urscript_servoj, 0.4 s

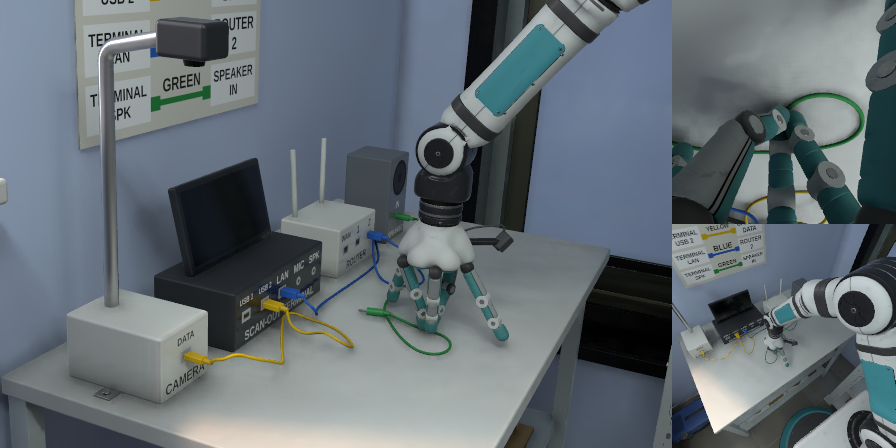R joints -6 31 111 0 38 -71, 556 55 871, 1 0 -100, 23 97 0, 0, tips 0 -6 148, 100 -33 140, 6 3 150, -6 3 150, -91 -29 144. Torso joints 669. Camera 128 1145 1376, 45 -84 -30, -87 -49 5
servoj([-0.1090, 0.5443, 1.9338, 0.0009, 0.6558, -1.2339])
rq_move(255)
set_thumb([0.000, -0.006, 0.148])
set_index([0.100, -0.033, 0.140])
set_middle([0.006, 0.003, 0.150])
set_ring([-0.006, 0.003, 0.150])
set_little([-0.091, -0.029, 0.144])
set_torso([0.669])

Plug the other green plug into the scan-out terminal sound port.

servoj([-0.0515, 0.4242, 1.9576, 0.0034, 0.7564, -1.2918])
rq_move(217)
set_thumb([0.000, -0.020, 0.147])
set_index([0.109, -0.035, 0.133])
set_middle([0.011, 0.016, 0.148])
set_ring([-0.012, 0.017, 0.149])
set_little([-0.112, -0.037, 0.130])
